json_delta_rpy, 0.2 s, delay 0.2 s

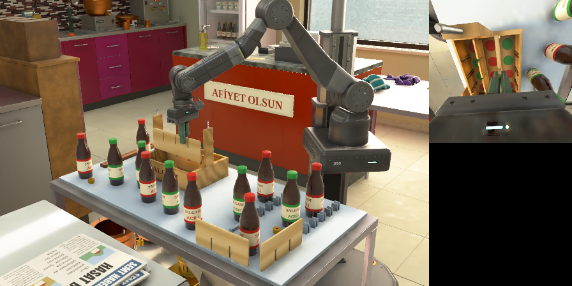R 139 -617 171, 0 0 -100, 71 -70 0, 4. Base. Camera 1703 -574 724, -94 4 -34, 5 100 -2

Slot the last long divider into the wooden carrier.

{"arm": {"position": {"x": -1.2, "y": 0.8, "z": -12.0}, "rotation": {"roll": 0.3, "pitch": -0.4, "yaw": 0.0}, "grip": 0.00}}
